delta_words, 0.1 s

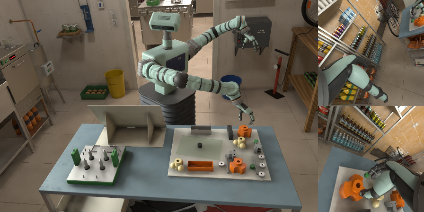R 421 893 1208, 0 100 0, 69 0 -72, 45, tips 12 10 105, 20 68 105, 6 69 105. L 583 674 1757, 0 100 0, -69 0 72, 81, tips 13 10 103, 18 -89 104, 3 -89 105. Base. Camera 1003, -5 53 85, 100 9 0

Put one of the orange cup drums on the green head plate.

R down 9 away 1 tipaway 0 open 1t500500500i500500500m500500500 L right 0
